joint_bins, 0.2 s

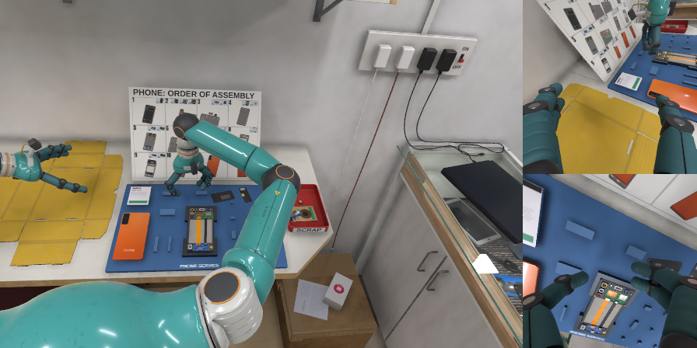R joints 105 58 -66 86 92 -96 120, 571 -184 59, 0 -1 -100, 37 -93 1, 55, tips 0 -37 134, 12 35 136, -12 36 136. L joints 90 83 -60 109 -65 32 -125, 580 127 154, 43 -75 -50, -90 -40 -18, 126, tips 0 75 145, 12 -74 147, -12 -74 147. Torso joints 405. Base. Camera -247 -166 849, 73 -21 -65, -19 -98 11

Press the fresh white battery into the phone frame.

138 104 124 111 126 128 166 112 128 128 128 128 128 128 128 128 128 129 128 128 128 128 128 128 255 128 128 128 128 128 128 128 128 128 127 128 128 128
